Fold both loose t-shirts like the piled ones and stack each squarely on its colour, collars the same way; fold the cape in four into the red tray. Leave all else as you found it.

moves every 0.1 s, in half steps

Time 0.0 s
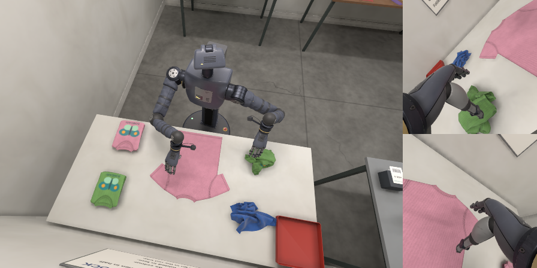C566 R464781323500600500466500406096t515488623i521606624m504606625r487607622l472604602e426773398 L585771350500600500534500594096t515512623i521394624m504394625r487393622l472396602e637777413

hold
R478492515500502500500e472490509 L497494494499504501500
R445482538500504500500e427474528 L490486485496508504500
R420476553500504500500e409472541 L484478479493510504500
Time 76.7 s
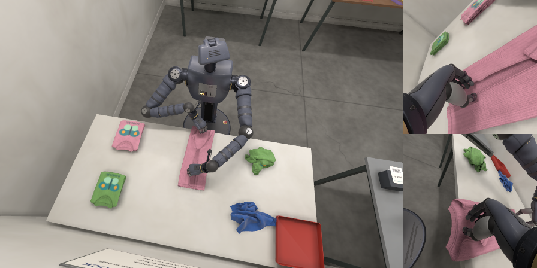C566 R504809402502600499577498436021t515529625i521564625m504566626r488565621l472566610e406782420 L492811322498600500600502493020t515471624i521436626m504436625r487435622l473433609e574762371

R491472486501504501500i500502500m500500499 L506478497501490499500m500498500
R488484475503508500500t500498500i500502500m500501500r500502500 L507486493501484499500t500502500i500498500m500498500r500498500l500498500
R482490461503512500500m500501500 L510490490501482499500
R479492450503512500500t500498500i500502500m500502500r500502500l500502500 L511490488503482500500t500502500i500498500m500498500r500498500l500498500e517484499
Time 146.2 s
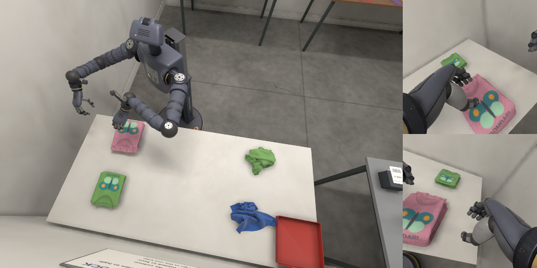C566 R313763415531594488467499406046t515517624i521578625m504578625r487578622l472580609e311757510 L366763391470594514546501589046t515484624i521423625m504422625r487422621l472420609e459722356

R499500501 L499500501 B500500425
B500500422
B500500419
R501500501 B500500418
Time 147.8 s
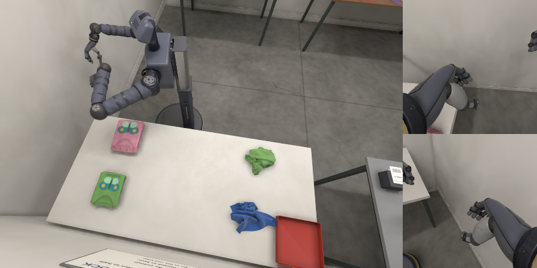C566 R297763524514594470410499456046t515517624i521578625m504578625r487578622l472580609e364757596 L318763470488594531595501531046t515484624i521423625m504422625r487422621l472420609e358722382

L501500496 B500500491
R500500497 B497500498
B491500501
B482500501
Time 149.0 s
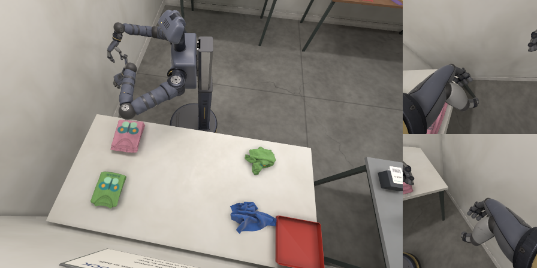C566 R342763526514594470410499456046t515517624i521578625m504578625r487578622l472580609e407757597 L363763471489594532595501530046t515484624i521423625m504422625r487422621l472420609e398722383

B431500500
B430500499
B430500499
B430500499
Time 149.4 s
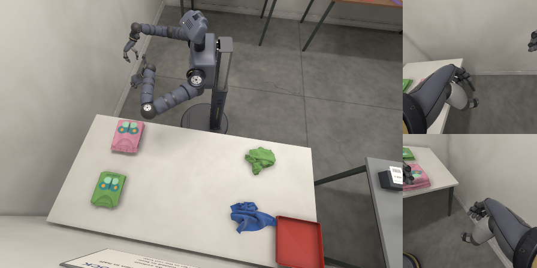C566 R373763526514594470410499457046t515517624i521578625m504578625r487578622l472580609e437757597 L393763472489594532595501530046t515484624i521423625m504422625r487422621l472420609e428722384

B432500500
B435500500
B440500500
B445500500
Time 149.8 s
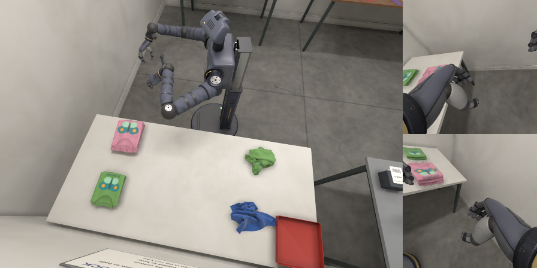C566 R400763526513594470410499457046t515517624i521578625m504578625r487578622l472580609e465757597 L421763472488594532595502530046t515484624i521423625m504422625r487422621l472420609e456722384

B451500500
B458500500
B465500499
B472500499
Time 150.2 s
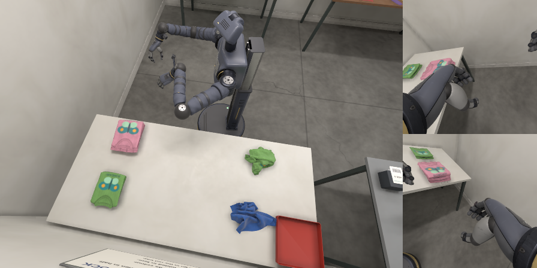C566 R418763527513594470410499457046t515517624i521578625m504578625r487578622l472580609e484757597 L439763472488594532595502530046t515484624i521423625m504422625r487422621l472420609e475722384

B481500500
B490500500
B497500502
B500500506
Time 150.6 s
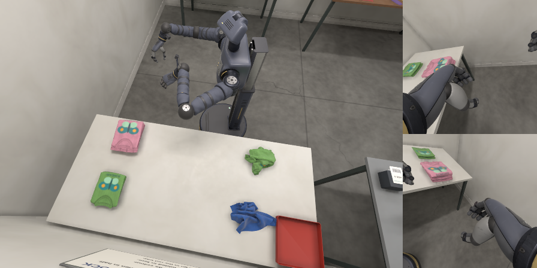C566 R421763526513594470410499457046t515517624i521578625m504578625r487578622l472580609e490757597 L442763472488594532595501530046t515484624i521423625m504422625r487422621l472420609e480722384

B500500514
B500500522
R503498497 L503498497 B500500529
R501498496 B500500535
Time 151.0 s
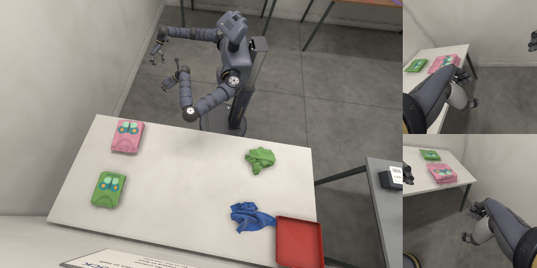C566 R419763516516594471413499450046t515517624i521578625m504578625r487578622l472580609e484757593 L444763463486594531593501537046t515484624i521423625m504422625r487422621l472420609e487722379

L500500497 B500500542
Le501490501 B500500549
R500500497e500496503 B500500555
B500500560
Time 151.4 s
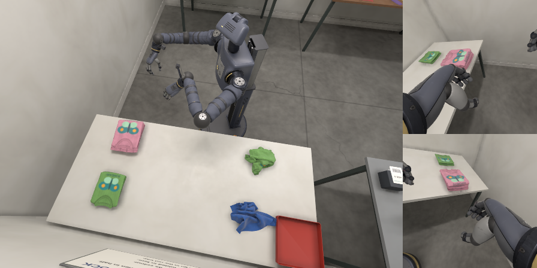C566 R417763494520594473422499438046t515517624i521578625m504578625r487578622l472580609e469757580 L449763445482594528586501551046t515484624i521423625m504422625r487422621l472420609e504720369

B500500565
R501502499500498500500 B500500570
L501500499 B500500574
L501500499500498500500 B500500577
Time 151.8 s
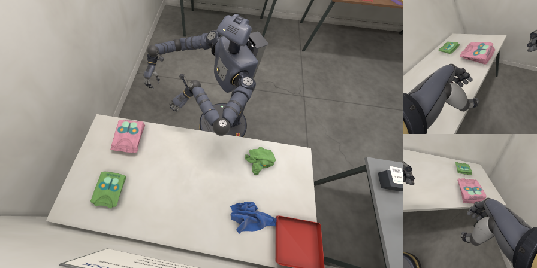C566 R419763462525594478437499422046t515517624i521578625m504578625r487578622l472580609e453756559 L461763422476594524573501568046t515484624i521423625m504422625r487422621l472420609e530720359

B500500580
B500500582
B500500583
B500500584
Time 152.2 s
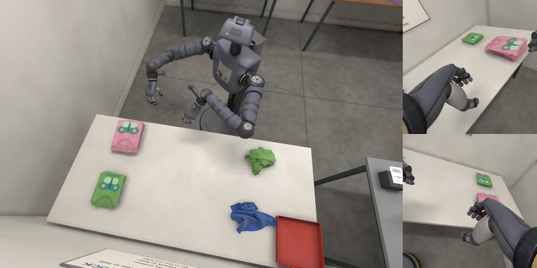C566 R431763427530594485458499409046t515517624i521578625m504578625r487578622l472580609e439756530 L481763399471594517554501584046t515484624i521423625m504422625r487422621l472420609e562720355

B500500585
B500500584
B500500583
B500500581
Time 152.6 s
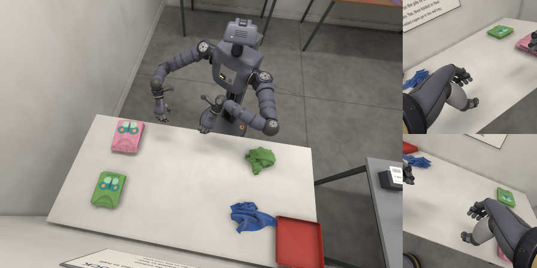C566 R450763396533594493483499402046t515517624i521578625m504578625r487578622l472580609e433756498 L507763381468594509531501595046t515484624i521423625m504422625r487422621l472420609e596720359

B500500578
B500500575
B500500571
B500500567
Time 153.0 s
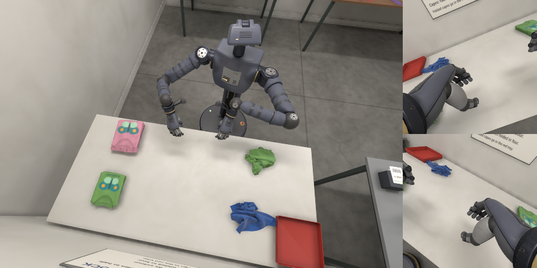C566 R474763373533594501505499400046t515517624i521578625m504578625r487578622l472580609e435756468 L532763371466594502509501600046t515484624i521423625m504422625r487422621l472420609e625720370

B500500562
R499498501 B500500556
B500500550
B500500544
